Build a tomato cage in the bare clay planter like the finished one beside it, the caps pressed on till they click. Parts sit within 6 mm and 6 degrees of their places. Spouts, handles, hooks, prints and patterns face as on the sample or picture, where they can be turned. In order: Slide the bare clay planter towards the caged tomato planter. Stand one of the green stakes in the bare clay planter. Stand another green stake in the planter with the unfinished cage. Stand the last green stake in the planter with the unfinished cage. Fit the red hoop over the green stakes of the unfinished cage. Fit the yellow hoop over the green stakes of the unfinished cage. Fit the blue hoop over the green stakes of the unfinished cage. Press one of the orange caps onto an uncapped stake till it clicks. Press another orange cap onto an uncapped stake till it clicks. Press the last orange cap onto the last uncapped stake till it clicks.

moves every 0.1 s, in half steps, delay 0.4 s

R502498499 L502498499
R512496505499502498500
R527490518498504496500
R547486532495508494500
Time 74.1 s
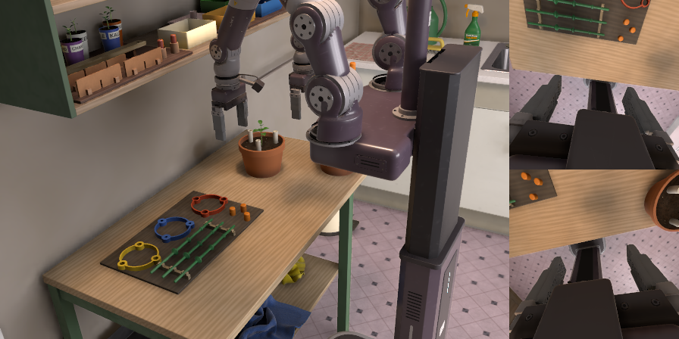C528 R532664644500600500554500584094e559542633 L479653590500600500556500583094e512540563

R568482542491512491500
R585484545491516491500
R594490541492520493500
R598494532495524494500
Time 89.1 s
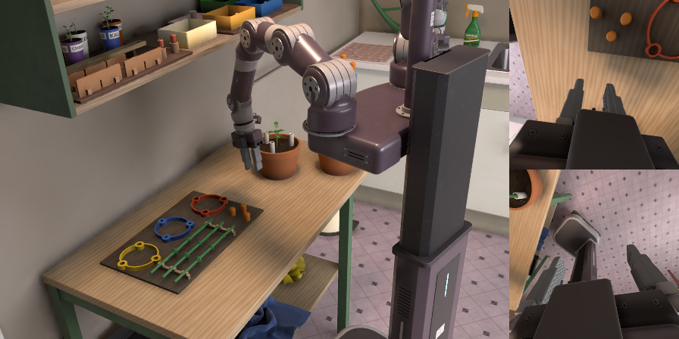C528 R636648671500600500599500516094e617534635 L489712641513598485421519559032e500594620

L424524412486498514500
L425524411487500513500
L427522413487500513500
L427522410489500512500
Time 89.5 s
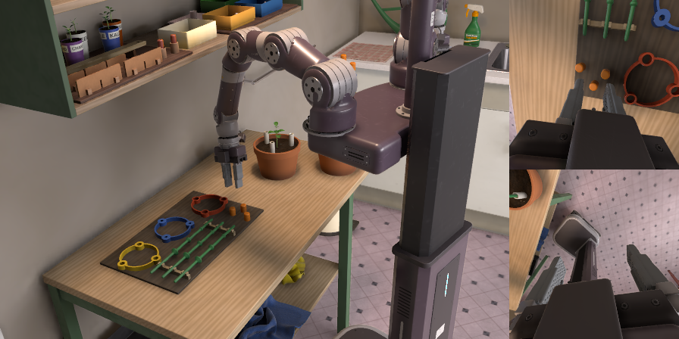C528 R636648671500600500599500516094e617534635 L473717623504596473419518555032e492599614

L427522413490500510500
L428524414490500510500
L429524416493500511500
L440520430495500509500
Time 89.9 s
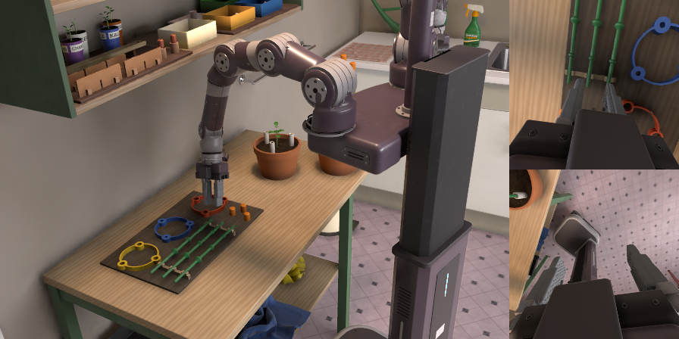C528 R636648671500600500599500516094e617534635 L457722605496593465417516553032e483605606

L457516447496500508500
L474510467497500505500
L487502484498500504500
hold
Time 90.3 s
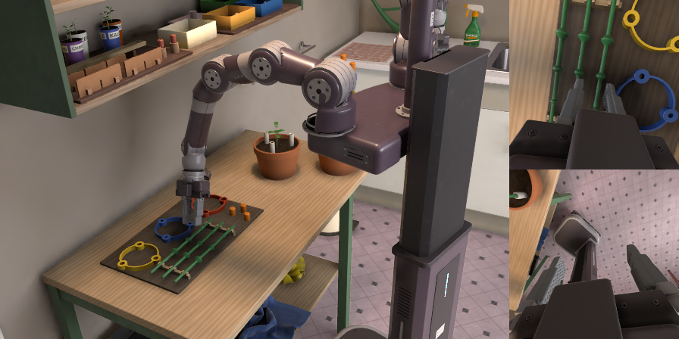C528 R636648671500600500599500516094e617534635 L442728588491591460416514552032e475612595

L502498499
hold
hold
hold
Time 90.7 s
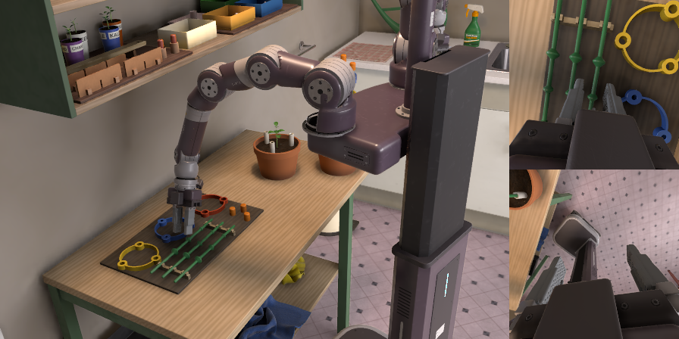C528 R636648671500600500599500516094e617534635 L436729582488590459415512551032e472616590

L503500500
hold
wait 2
L495508491
L492522484
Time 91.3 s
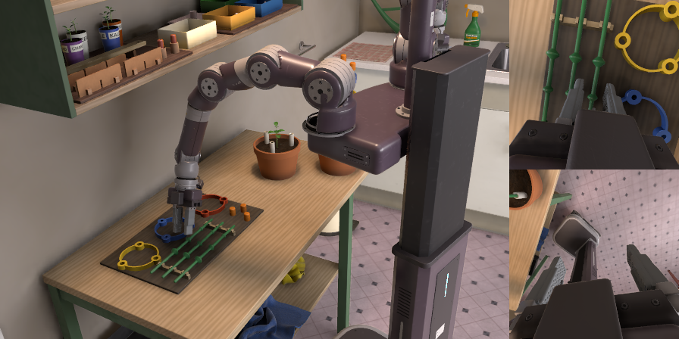C528 R636648671500600500599500516094e616534635 L437730582488590459415512551032e472616590

L495532484502500499500
L496534488
L498532494
L500524497
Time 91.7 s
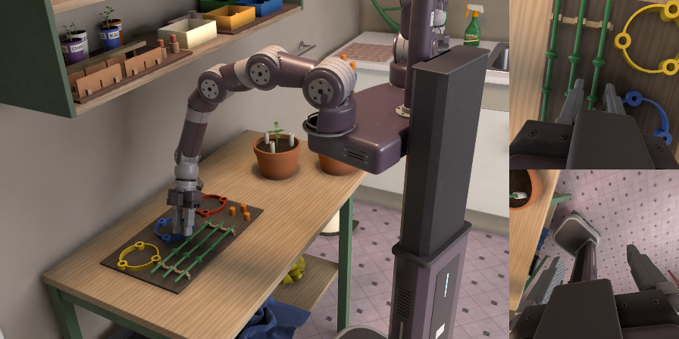C528 R636648671500600500599500516094e616534635 L436731581488590458415512551032e472617590

L503512500
L503502500
hold
L502498499500500500486
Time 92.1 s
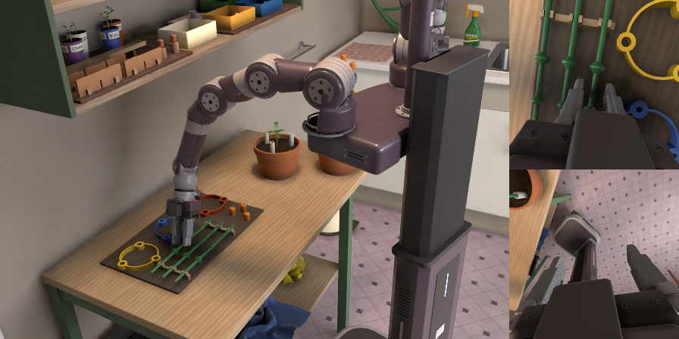C528 R636648671500600500599500516094e617534635 L435739579489590459415513551032e472625588

hold
hold
hold
L502498499500500500482
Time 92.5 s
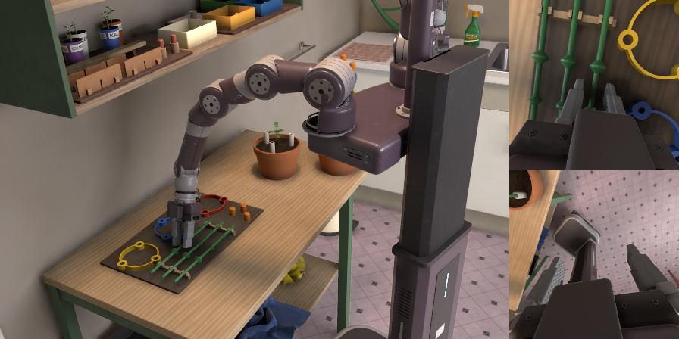C528 R636648671500600500599500516094e616534635 L435740580488590459415512551027e472627588

hold
hold
hold
hold
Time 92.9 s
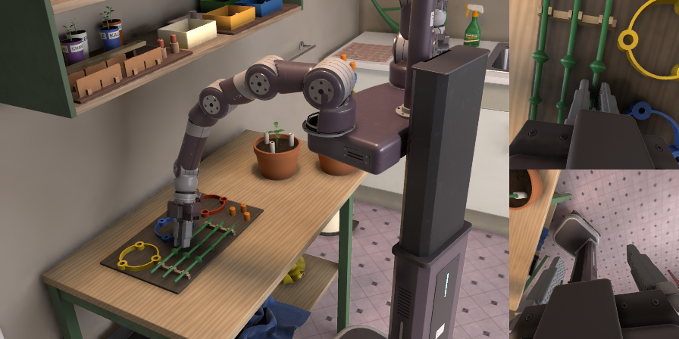C528 R636648671500600500599500516094e616534635 L435740579489590459415513551007e472627588

hold
L500478497501500502500e491474502
L503454500e486446509
Re500502500 L510436512503500497500e490428510
L523430528508502491500
L540436550513502484500
L555446571518500478500
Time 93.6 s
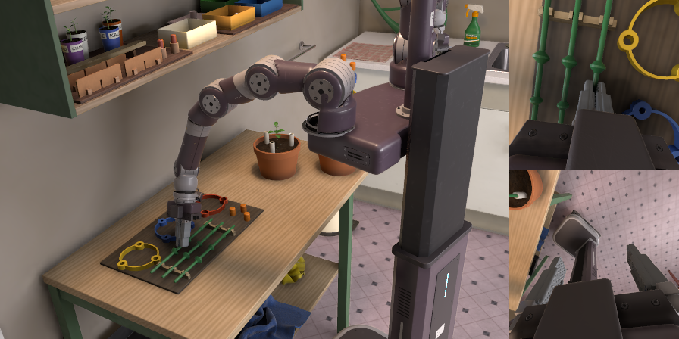C528 R636648671500600500599500516094e616534635 L435738579488591459415512551006e472625588

L562454583522500477500
L563458588525500477500
L562462589528498477500
L562462592529498476500
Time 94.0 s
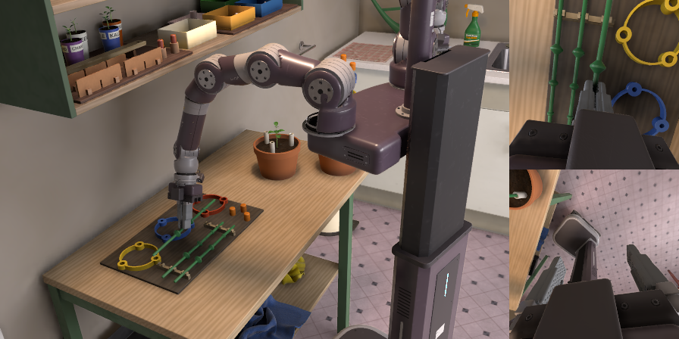C528 R636648671500600500599500516094e616534635 L439725586492593465416513553006e471609591

L563464593531498478500
L560464596533496481500
L555464597535496482500
L554464598536496484500
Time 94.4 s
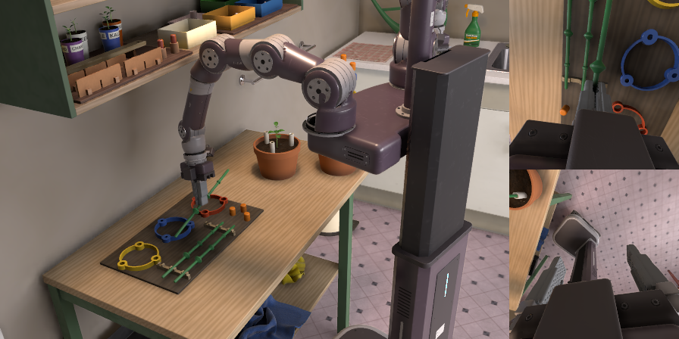C528 R636648671500600500599500516094e616534635 L452716604507598481419517556006e475598597

L551462601537494485500
L546460601538492487500
L544458601538492490500
L538454601538492490500
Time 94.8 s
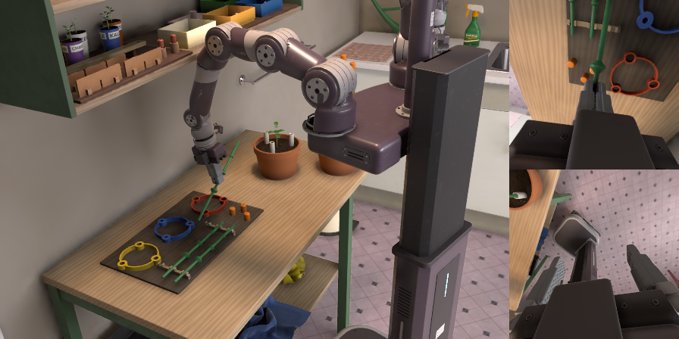C528 R636648671500600500599500516094e616534635 L465709624521598503420515557006e479592601

L535452600538492493500
L532448603538492493500
L529444600539492494500
L527442599539490494500
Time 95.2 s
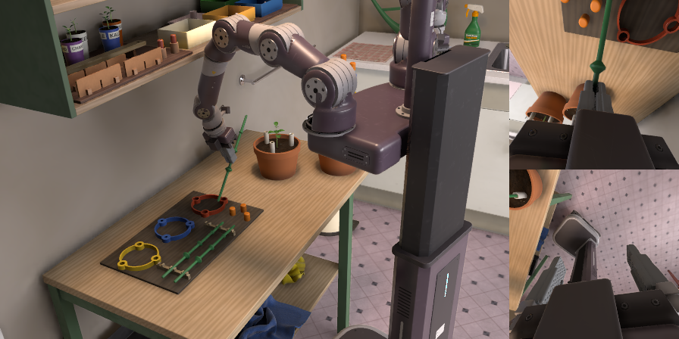C528 R636648671500600500599500516094e616534635 L475701646528592529418508556006e484588604

L525438598536490494500
L526436595535490495500
L526432592533492496500
L529430590531492493500
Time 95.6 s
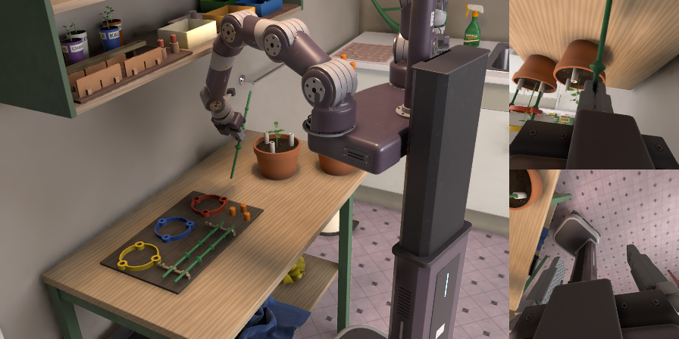C528 R636648671500600500599500516094e616534635 L482690667530579553415498552006e489586608

L535430585528492490500
L543430581526492487500
L554434572519492482500
L559448560512494477500
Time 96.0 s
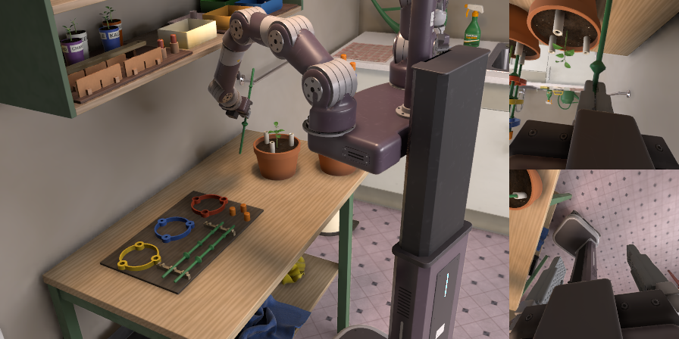C528 R636648671500600500599500516094e616534635 L487677687529563572411489545006e495585612

L547486539508496481500
L526524520504498489500
L509540505
L502538499
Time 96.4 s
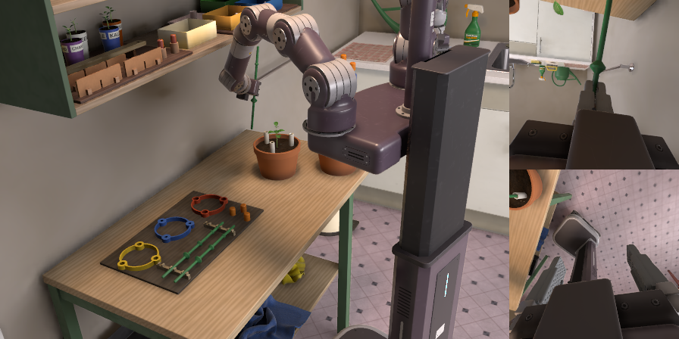C528 R636648671500600500599500516094e616534635 L495665703529549582408490538006e502584617

L500522497
hold
hold
hold
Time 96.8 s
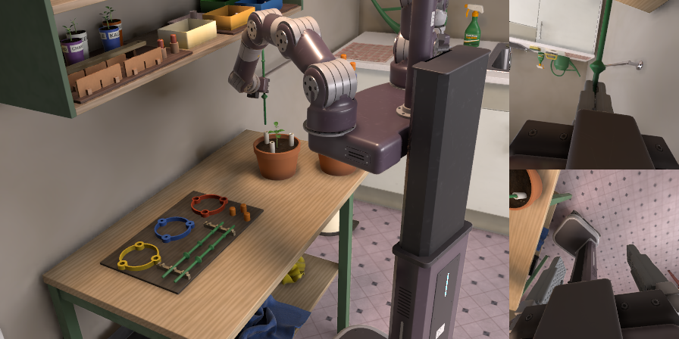C528 R636648671500600500599500516094e616534635 L503666711532543585407499536006e505590620

hold
hold
L499498496
L498496494
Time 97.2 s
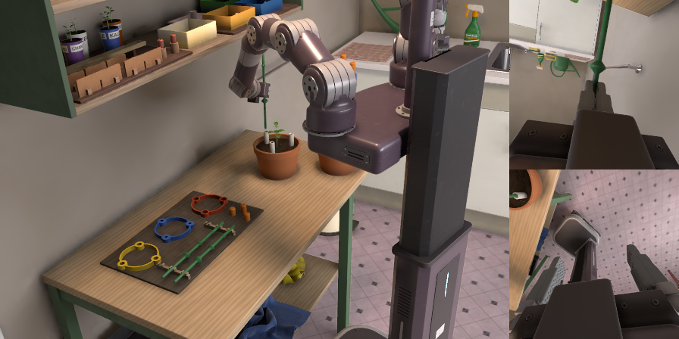C528 R636648671500600500599500516094e616534635 L503669711532542585407499536006e505593621

hold
hold
hold
L499508496500500497500
L501516494502500496500
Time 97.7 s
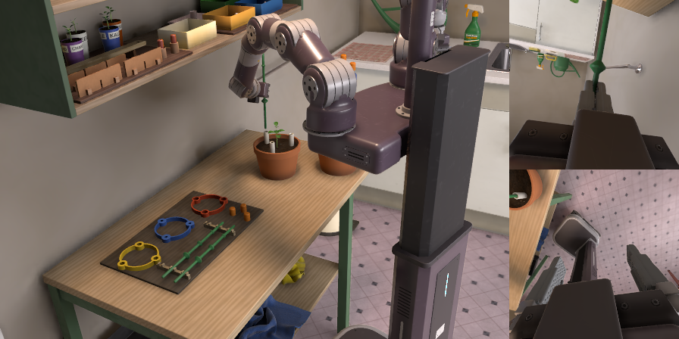C528 R636648671500600500599500516094e616534635 L503669711532542585407499536006e505592621

L501516494
L499516496
L499514496
L500510497
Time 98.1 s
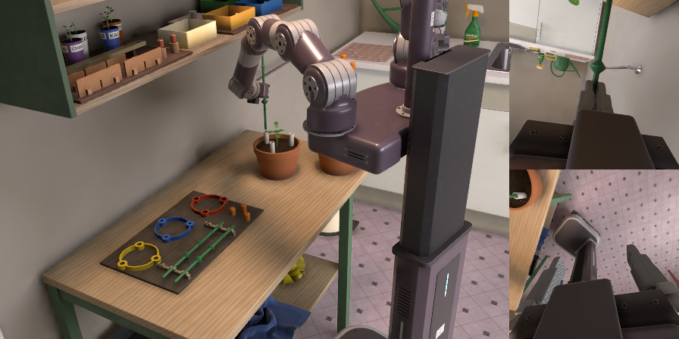C528 R636648671500600500599500516094e616534635 L503671710533542585407500536006e505593621

L500510497
hold
hold
L500514500
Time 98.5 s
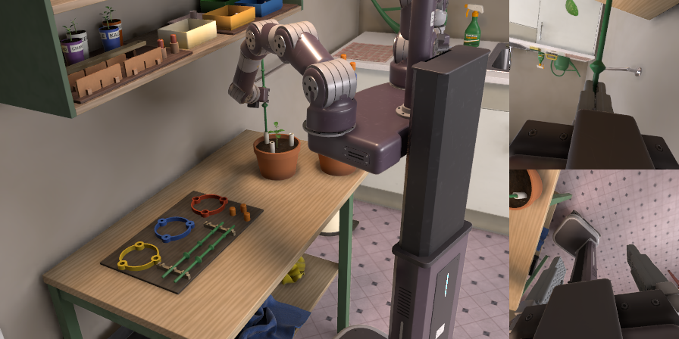C528 R636648671500600500599500516094e616534635 L503673710533541585407501536006e504596621

L500518500
hold
L502512499
hold
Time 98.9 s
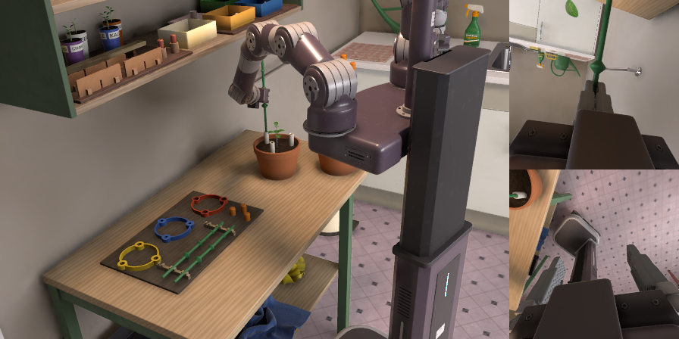C528 R636648671500600500599500516094e616534635 L503674710533541585407500536006e504597621

hold
L501524502
L501536502
L501542502
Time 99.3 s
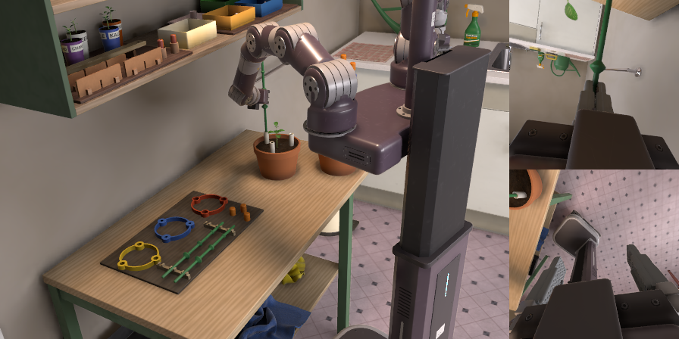C528 R636648671500600500599500516094e616534635 L503675710533541585407500536006e504598621

L501542502
L503538500
L503534500
L503528500
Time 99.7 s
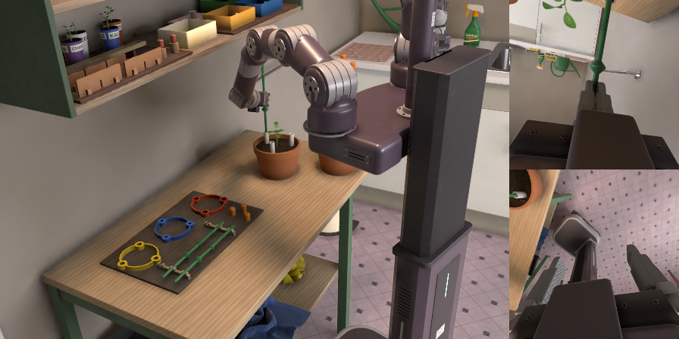C528 R636648671500600500599500516094e616534635 L503678710533541585407500536006e504601622

L503524500
hold
hold
L501522502
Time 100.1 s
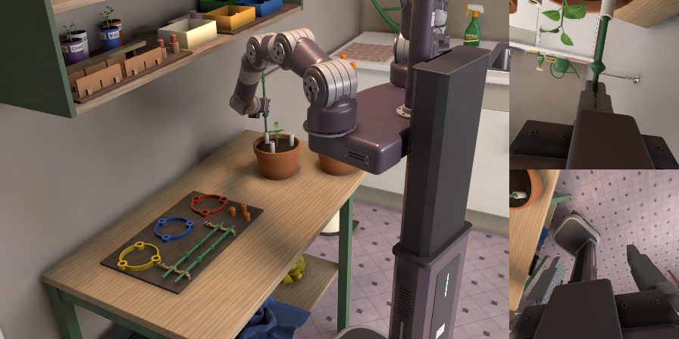C528 R636648671500600500599500516094e616534635 L503683710533541585407500536006e504606622

hold
hold
L502510499
L502502499497500500526
L502500499
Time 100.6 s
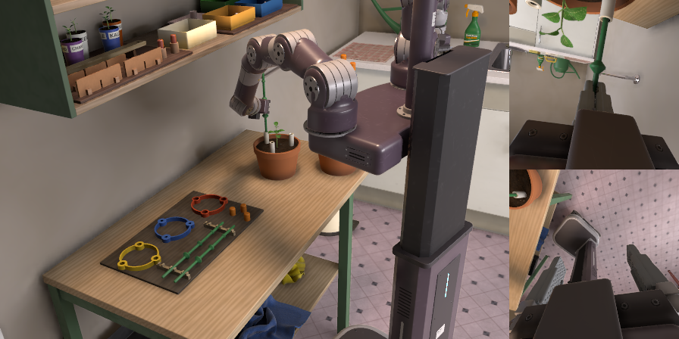C528 R636648670500600500599500516094e616534635 L503683710533540585407500536006e504607622

hold
hold
L501496494
hold
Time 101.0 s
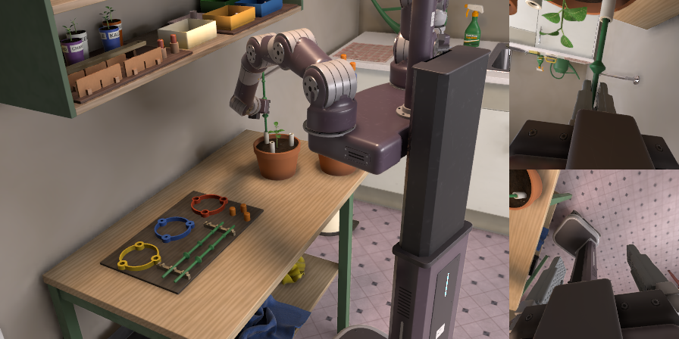C528 R636648671500600500599500516094e616534635 L503684710533541585407501536027e504606622

L498498494
L492494478
L484488459
L478484438
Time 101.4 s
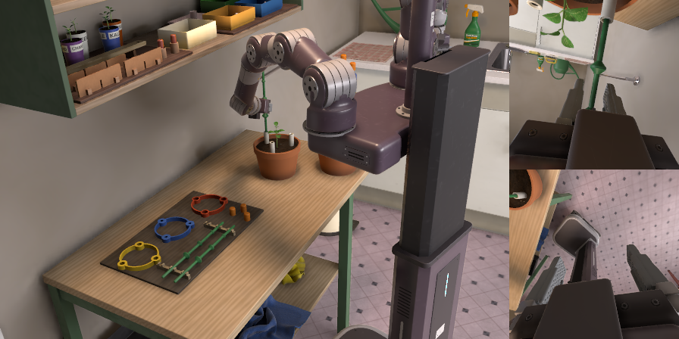C528 R636648671500600500599500516094e616534635 L503684710533541585407501536032e504606622

L475488425497500503500
L472510415488500510500
L471534407480498516500
L476556406474500519500
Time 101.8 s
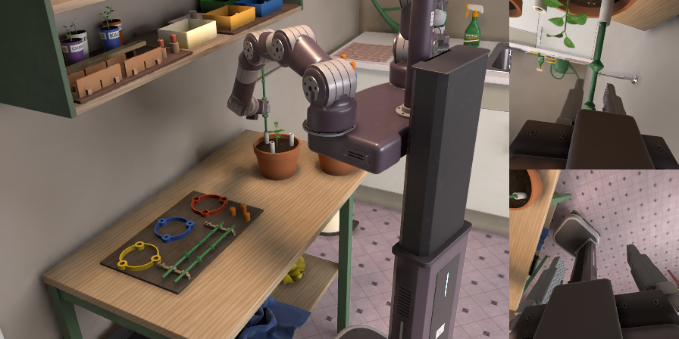C528 R636648672500600500599500516094e616534635 L501682705533541585406501535032e502603620

L480568406468502518500
L478570407465502521500
L473568406465502521500
Re499500498 L467560406466502522500e480496488
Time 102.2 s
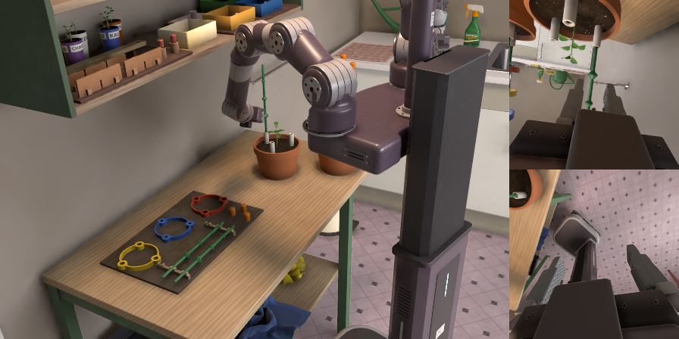C528 R636648671500600500599500516094e616534635 L495686687528552581406496535032e497595614

L462556402465502521500
L457550403465502521500
L453546404465500521500
L453540404465498521500
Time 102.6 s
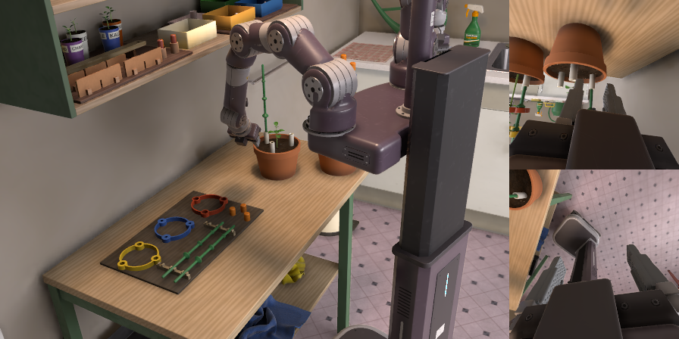C528 R636648671500600500599500516094e616534635 L490701668520573565408491538032e494594610

L453538404464498519500
L455536403463500517500
L455534403463500517500
L454528406463500517500
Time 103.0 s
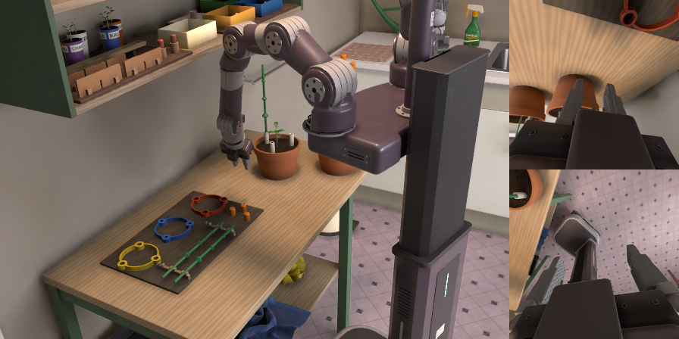C528 R636648671500600500599500516094e616534635 L480711648508589546410487541032e490594606

L456526407461500516500
L458526410461500516500
L461524411462500513500
L462522412462500513500
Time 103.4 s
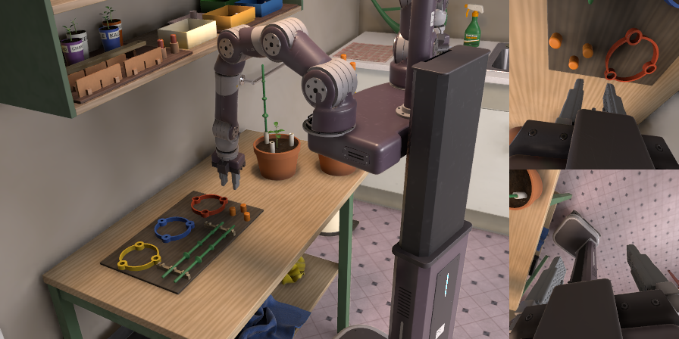C528 R636648671500600500599500516094e616534635 L470719628497598522411487544032e486595603

L465520412460502512500
L469518417462502510500
L474516426465502508500
L479512442472502507500
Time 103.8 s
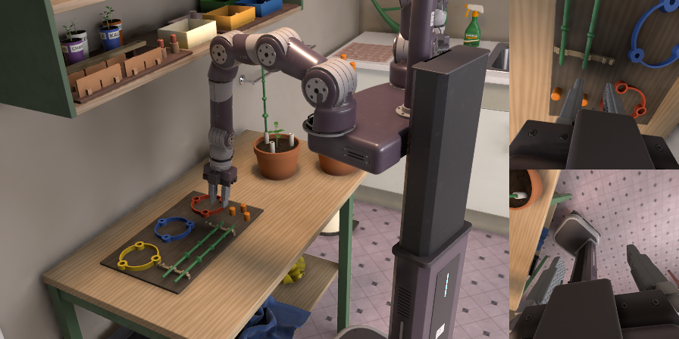C528 R636648671500600500599500516094e616534635 L461724609487599495413491548032e481599603

L486506460479502506500
L492502478487502503500
hold
hold
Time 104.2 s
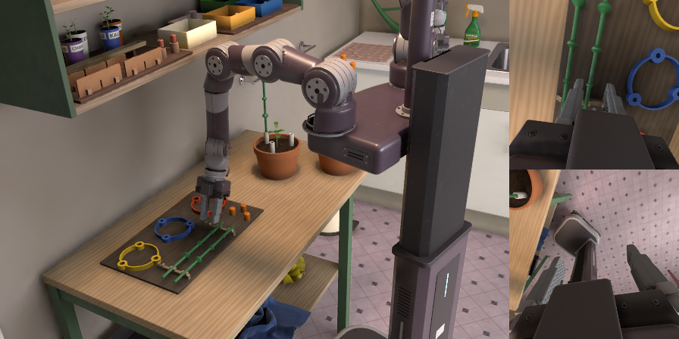C528 R636648671500600500599500516094e616534635 L455729593481594471414498551032e477606602

hold
hold
hold
L502500499
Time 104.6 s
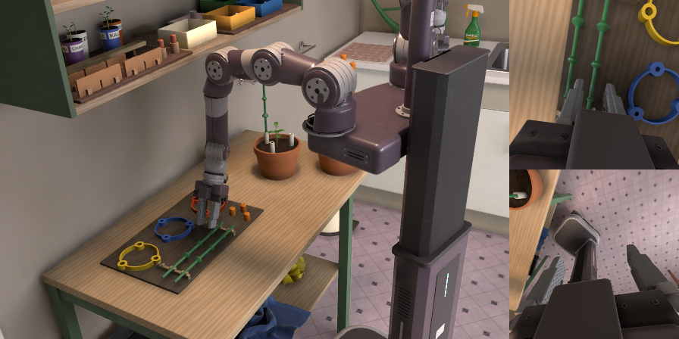C528 R636648671500600500599500516094e616534635 L453729590479591464414501552032e477609601

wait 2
L503498497
hold
L502500499
L497512493501500502500
L494526487
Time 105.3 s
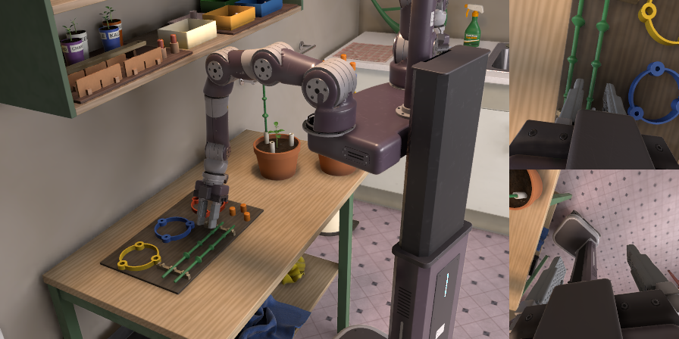C528 R636648671500600500599500516094e616534635 L453729590479591464414501552032e477609602

L496538485
L495540491503500500500
L498534494
L500526497
